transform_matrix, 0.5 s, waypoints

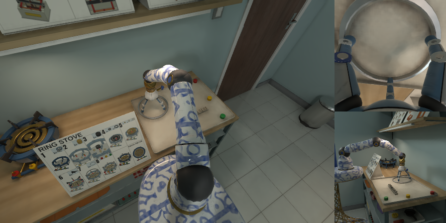R 643 -93 826, -1 0 -100, -95 31 1, 142, tips 0 -87 144, 75 43 144, -74 43 144. Base. Camera 7 117 1601, 55 -28 -79, -46 -89 0
matrix: -0.314 -0.950 -0.008 0.643 -0.950 0.314 0.004 -0.093 -0.002 0.008 -1.000 0.826; gripper: 0.142; thumb: 0.000 -0.087 0.144; index: 0.075 0.043 0.144; middle: -0.074 0.043 0.144
base: 0.000 0.000 0.000

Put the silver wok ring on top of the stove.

matrix: -0.313 -0.950 -0.007 0.643 -0.950 0.313 0.003 -0.093 -0.001 0.008 -1.000 0.814; index: 0.076 0.043 0.144; middle: -0.074 0.043 0.145
